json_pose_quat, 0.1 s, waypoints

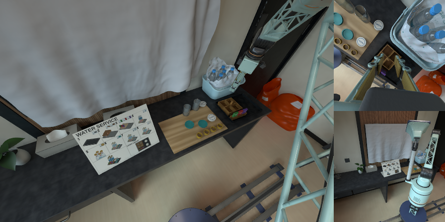R 935 158 220, 7 9 -99, 99 -10 6, 44. Base. Camera 49 246 820, 58 30 -76, 46 -89 0
{"arm": {"position": [0.935, 0.158, 0.220], "rotation": [0.009, -0.739, -0.671, -0.057], "gripper": 0.044}, "base": [0.000, 0.000, 0.000]}

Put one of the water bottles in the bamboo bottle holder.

{"arm": {"position": [0.964, 0.186, 0.234], "rotation": [0.011, -0.830, -0.552, -0.078], "gripper": 0.043}, "base": [0.000, 0.000, 0.001]}
